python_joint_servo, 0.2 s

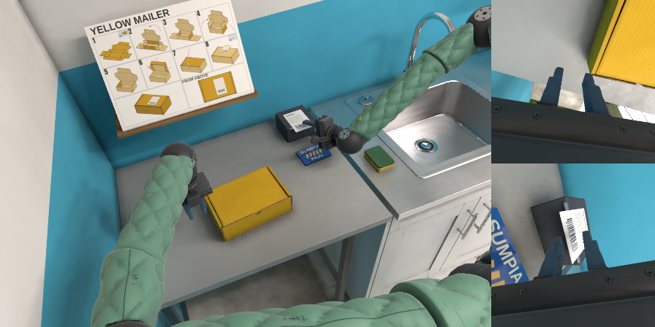R joints 97 26 -124 109 4 -72 33, 863 -12 85, 95 8 -30, 30 -6 95, 28. L joints -52 112 43 108 99 -75 26, 702 510 163, 0 0 -100, -11 -99 0, 29. Torso joints 740. Base. Camera 70 628 956, 64 -29 -71, -52 -84 -12
right.servo_j([1.686, 0.449, -2.168, 1.910, 0.070, -1.251, 0.579])
right.gripper.move(0.028)
left.servo_j([-0.902, 1.951, 0.743, 1.880, 1.731, -1.315, 0.461])
left.gripper.move(0.029)
torso.move(0.740)
base.move(0.000, 0.000, 0.000)

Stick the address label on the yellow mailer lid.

right.servo_j([1.686, 0.450, -2.168, 1.910, 0.070, -1.250, 0.578])
right.gripper.move(0.000)
left.servo_j([-0.902, 1.952, 0.743, 1.879, 1.731, -1.315, 0.462])
